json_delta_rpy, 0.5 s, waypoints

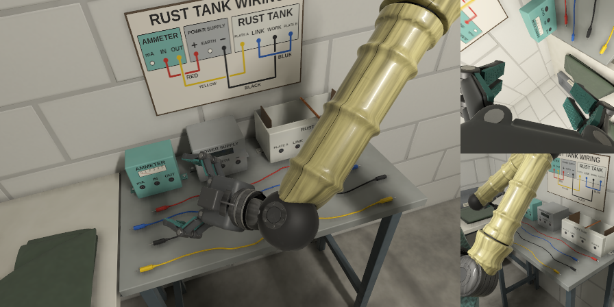R 618 164 1080, 91 34 -25, -42 68 -60, 112. Camera 202 278 1503, 67 -37 -64, -56 -82 -11

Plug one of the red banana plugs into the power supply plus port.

{"arm": {"position": {"x": 86.0, "y": -158.3, "z": -76.7}, "rotation": {"roll": -19.0, "pitch": 10.3, "yaw": 1.7}}}
